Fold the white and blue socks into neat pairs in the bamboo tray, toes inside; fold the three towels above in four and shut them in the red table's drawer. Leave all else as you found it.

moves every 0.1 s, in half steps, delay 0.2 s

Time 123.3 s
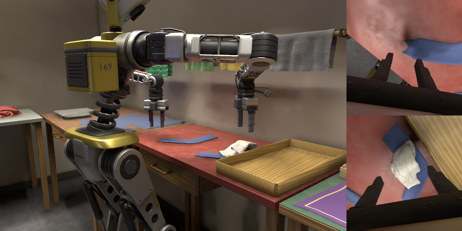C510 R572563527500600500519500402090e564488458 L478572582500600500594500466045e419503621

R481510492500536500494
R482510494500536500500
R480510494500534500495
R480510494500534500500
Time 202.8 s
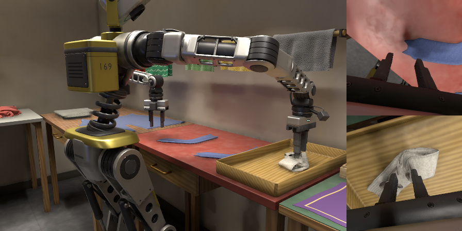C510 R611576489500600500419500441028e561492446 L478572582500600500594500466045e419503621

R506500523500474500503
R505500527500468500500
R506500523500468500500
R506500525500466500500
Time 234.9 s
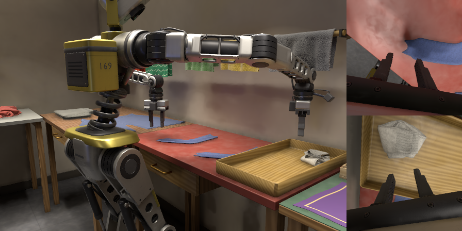C510 R618564505500600500459500409039e565489461 L478572582500600500594500466045e419503621

Re499516494 Le500514504
Re499520494 Le500518504
Re499524492 Le500518504
Re499526492 Le500520504
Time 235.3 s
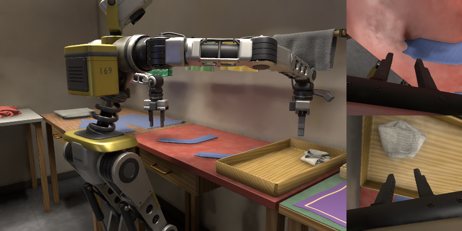C510 R618564505500600500459500409039e565492459 L478572582500600500594500466045e419506621

Re499528494 Le500522504
Re498528496 Le500522502
Re498524496 Le500518502
Re498522498 Le500518502
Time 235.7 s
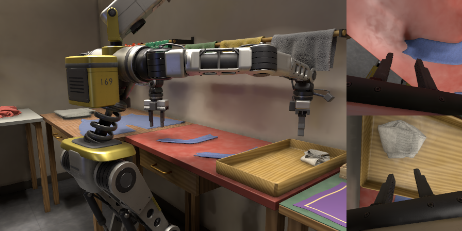C510 R618564505500600500459500409039e564498458 L478572582500600500594500466045e419511622

Re498524498 Le502518502
R500502500e498524498 Le502518502
L500500500
Re500514500 L500502500e500510500
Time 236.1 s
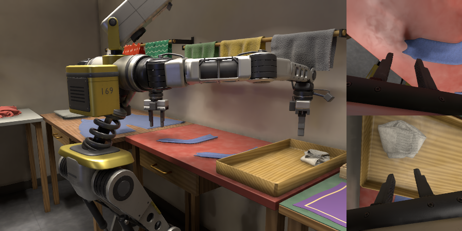C510 R618564505500600500459500409039e564503457 L478572582500600500594500466045e419515623

hold
hold
hold
hold
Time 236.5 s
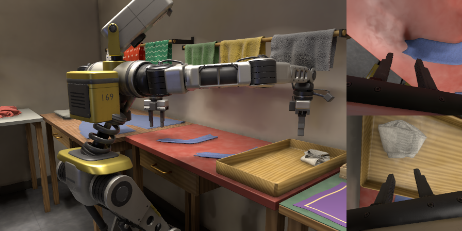C510 R618564505500600500459500409039e564505457 L478572582500600500594500466045e419516623

hold
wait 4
R500500504 L498500500 B500500498
R497500506500498500500 L494500499 B501500495
R497500508 L492500499500498500500 B502500491
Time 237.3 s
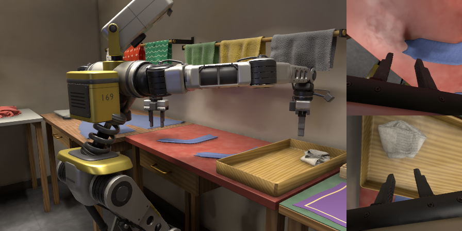C510 R618564505500600500459500409039e564505457 L478572582500600500594500466045e419516623

R497500510500498500500 L490500499 B503500488
R495502514500496500500 L486500499500496500500 B504500485
R493500519 L482500499500496500500 B504500482
R494500526500494500500 L480500501500494500500 B505500480
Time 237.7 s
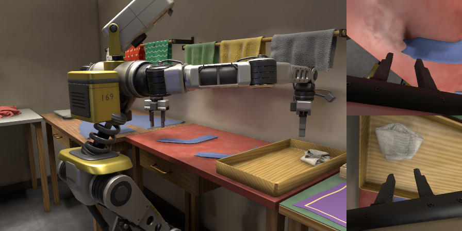C510 R618564502500600500458500409039e564505455 L480572581500600500593500464045e422516624

R492500532500494500500 L476500501500494500500 B505500479
R493502538500492500500 L472500501500492500500 B505500478
R491500542500492500500 L470500501500492500500 B505500478
R492500542500492500500 L470500504500492502500 B506500478
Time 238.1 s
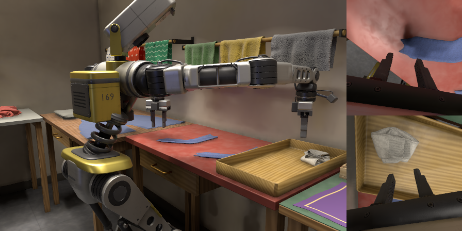C510 R618564499500600500456500410039e563505453 L481572581500600500593500463045e425516627

R493500542500492500500 L470502504500492502500 B506500478
R495500542500492500500 L470502503500492500500 B505500479
R494500542500492500500 L472500503500492500500 B504500480
R495500542500492500500 L474500504500492500500 B504500483
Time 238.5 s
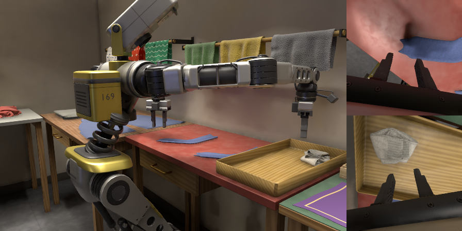C510 R618564499500600500456500410039e563505453 L481572581500600500593500462045e430516631

R495500541502492500500 L476500504500492500500 B503500485
R498500538502494500500 L478500504500494500500 B503499488
R497500532500494500500 L480500504500494500500 B502500491
R499500526500494500500 L487500506 B501500494
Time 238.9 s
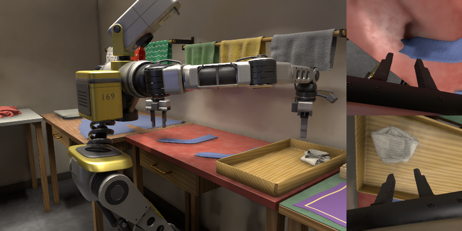C510 R618564500500600501457500410039e563505454 L480572581500600500593500463045e431516633

R499500522 L489500505500496500500
R500500518500498500500 L490500503
R500502514500498500500 L494500503500498500500
R499500510500498500500 L496500502
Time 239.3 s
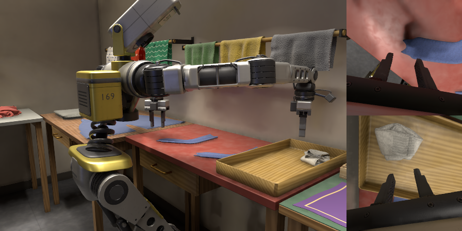C510 R618564503500600500459500409039e563505457 L479572581500600500594500465045e429516634

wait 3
R500500500
hold
E508500
E531502
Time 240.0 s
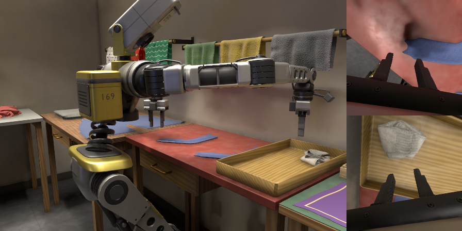C510 R618564505500600500459500409039e563505458 L478572582500600500594500465045e428516634

E565504
E595505
E612506
E609506
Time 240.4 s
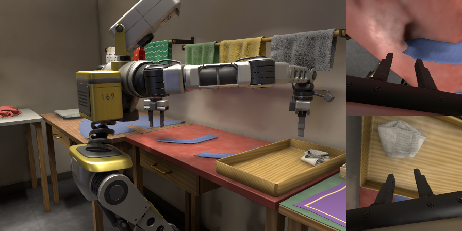C510 R618564505500600501459500409039e563505458 L478572582500600500594500465045e428516634

E586505
E552503
hold
hold
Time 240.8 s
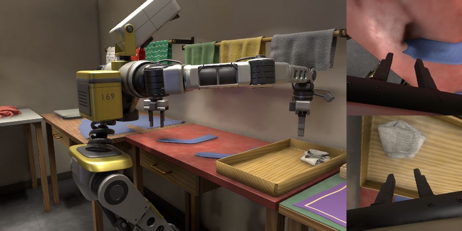C510 R618564505500600500459500409039e563505458 L478572582500600500594500465045e428516634

hold
hold
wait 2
R475506516500506500500 L503504499
R452512532500512500500 L506508501
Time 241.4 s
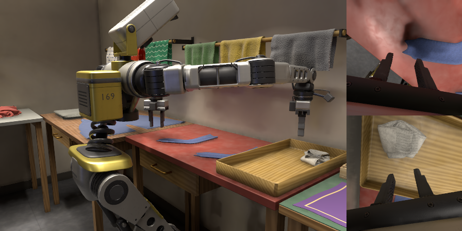C510 R618564505500600500459500409039e563505458 L478572582500600500594500465045e428516634

R440516540500514500500 L508510502
R441516538500514500500 L507508500
R441516538500514500500 L507508500
R441516538500514500500 L509508501
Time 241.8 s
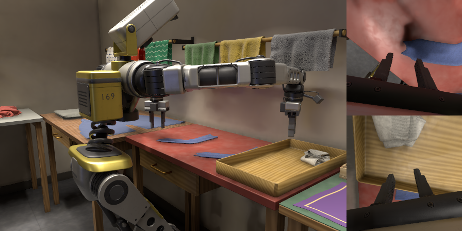C510 R608567511500600500452500412039e563505455 L480573582500600500594500465045e430517634

R440516540499516502500 L509510501
R441516542499514502500 L506508501
R446514554500512500500 L504508500
R450512566500510500500 L502508501
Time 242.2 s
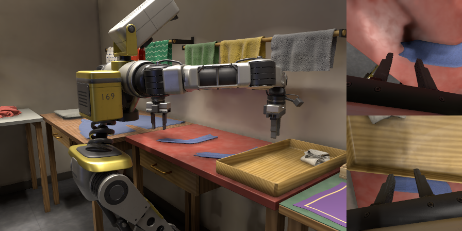C510 R596570520500600500442500418039e563506457 L481575582500600500594500465045e431518634

R453512574502510501500e505496556 L500508500
R454512575502510501500e504498562 L500506500
R455510574500508500500 L500506500
R454510575500508500500 L500506500
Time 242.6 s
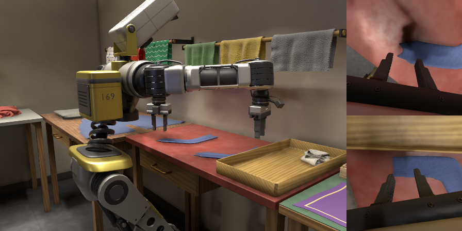C510 R585573534500600500436500423039e564506467 L482577582500600500594500465045e431519634

R453514574500510500500 L500508500
R453512574500510500500 L500506500
R454512575500508500500 L500506500
R454512575502508501500 L500508500
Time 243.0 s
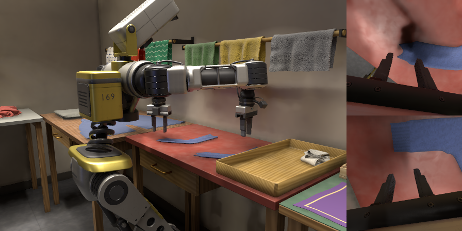C510 R575576550500600499431499428039e563508482 L482578582500600500594500465045e431519633

R453512574503510499500 L500508500
R454512573501510498500 L500506500
R454512573500508500500 L500506500
R454512575500508500500 L500508500
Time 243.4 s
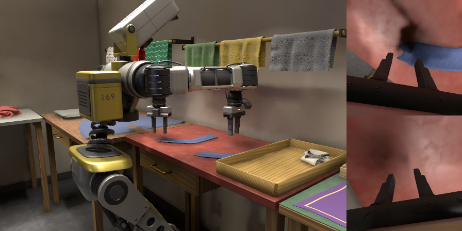C510 R566578564500600500427500432039e560510493 L482580582500600500594500465045e431520633

R454512575500510500500 L500508500
R453512574501510498500 L500506500
R453512574503510499500 L500506500
R457510570503508499500 L500506500
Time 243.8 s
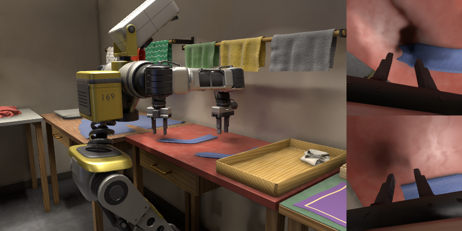C510 R555581582500600499422499438039e549513513 L482581582500600500594500465045e431521633

R473506542500504500500
hold
R502500501
hold
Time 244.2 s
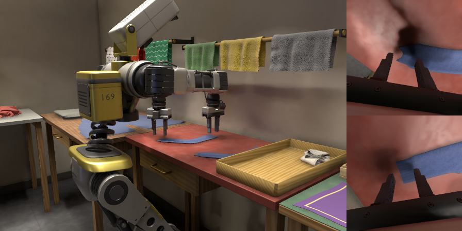C510 R548582593500600499419499442039e541515523 L482582582500600500594500465045e431521633

hold
R501510503499500502500 L497510501498500499500
R503518506497500505500 L496518500498500496500
R502522508496500507500 L495522501497500494500
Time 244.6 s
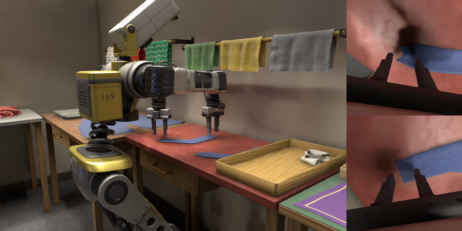C510 R548583593500600500419500441039e540516523 L482582582500600500594500465045e430521633

R500520507497500505500 L496520500498500492500
R500516504 L497516498
R499512502 L500512500
R503510499 L500510500
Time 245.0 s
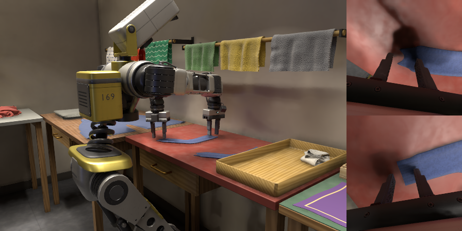C510 R548587595496600497419495442039e535519527 L481587582504600498594495465045e427523633

R501510498500500500494 L500510500500500500495
R498506499 L502506501
R497502498500500500491 L504502500500500500491
L505500499
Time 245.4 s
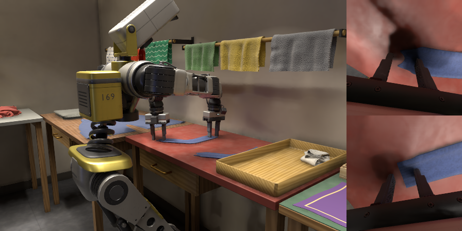C510 R548589595496600497419495441033e534520527 L481589582505600498594495465040e427524633

R499502497500502500496 L505500499500500500494
R497502498 L505500499
R497502498500500500495 L505500499500500500495
R497502498 L504502498
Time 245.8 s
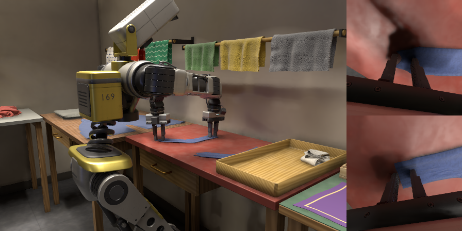C510 R548589594496600497419495442024e535520526 L482589582505600498594495465028e428524633

R497502498500500500495 L504502498500500500494
R495502497 L504502498
R497502498500500500496 L505502499500500500494
R497502498 L505502499
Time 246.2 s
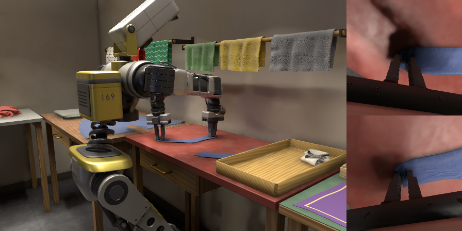C510 R547589594496600497419495442014e536520526 L482589581505600498594495465017e429524633

R498502496500500500497 L505502499500500500497
R498502496 L505502499
R497504498500500500495 L505502499499500502495
R497502498
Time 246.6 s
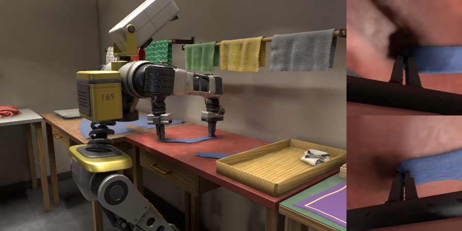C510 R546589593496600497419495442005e538520525 L484589581505600498594494465007e430525633

R497504498 L503502499
L503502499
hold
hold
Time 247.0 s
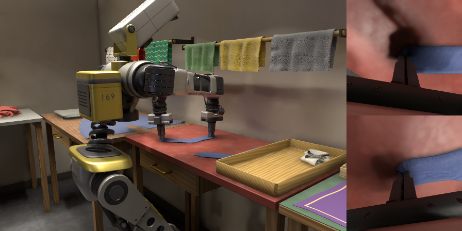C510 R546589593496600498419495442002e538520524 L484589581505600498594495465002e431525632

hold
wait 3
R498490499 L500488500
R498474499 L500474500
R500466500 L500466500
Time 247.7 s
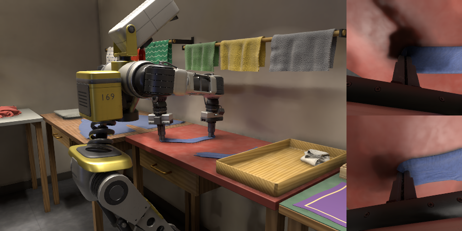C510 R546588593496600497419495442002e538519524 L484588581505600498594495465002e431524633

R501464498 L501464498
R506458490 L506458490
R510450478 L510452478e532476500
R513448473 L511448472
